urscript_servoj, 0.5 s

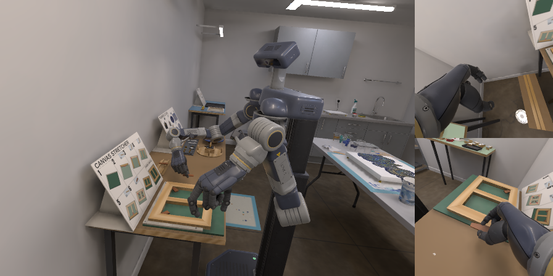R joints 23 51 -67 67 90 -90 -49, 410 -23 68, -44 -3 -90, -6 100 0, 5, tips 15 33 124, 15 61 126, 7 45 65, -10 42 58, -21 41 52. L joints 102 55 -32 106 60 -109 -8, 270 554 281, 1 0 -100, -92 -39 -1, 58, tips 15 -10 125, 23 -83 125, 7 -83 125, -10 -40 66, -22 -39 59. Torso joints 650. Base. Camera 274 1039 626, 4 -95 -31, -99 -8 9
servoj([0.3931, 0.8875, -1.1670, 1.1639, 1.5679, -1.5792, -0.8505]) # right
rq_move(242) # right
set_thumb([0.015, 0.033, 0.124]) # right
set_index([0.015, 0.061, 0.126]) # right
set_middle([0.007, 0.045, 0.065]) # right
set_ring([-0.010, 0.042, 0.058]) # right
set_little([-0.021, 0.041, 0.052]) # right
servoj([1.7865, 0.9581, -0.5663, 1.8524, 1.0473, -1.8950, -0.1451]) # left
rq_move(101) # left
set_thumb([0.015, -0.010, 0.125]) # left
set_index([0.023, -0.083, 0.125]) # left
set_middle([0.007, -0.083, 0.125]) # left
set_ring([-0.010, -0.040, 0.066]) # left
set_little([-0.022, -0.039, 0.059]) # left
set_torso([0.650])
set_base([0.000, 0.000, 0.0000])

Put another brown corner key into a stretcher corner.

servoj([-0.0606, 0.9879, -1.1791, 0.9553, 1.6307, -1.7015, -1.1110]) # right
rq_move(255) # right
set_thumb([0.016, 0.041, 0.122]) # right
set_index([0.016, 0.054, 0.124]) # right
set_ring([-0.010, 0.041, 0.058]) # right
set_little([-0.021, 0.040, 0.053]) # right
servoj([1.7870, 0.9579, -0.5659, 1.8545, 1.0482, -1.8961, -0.1439]) # left
rq_move(100) # left
set_little([-0.021, -0.039, 0.060]) # left
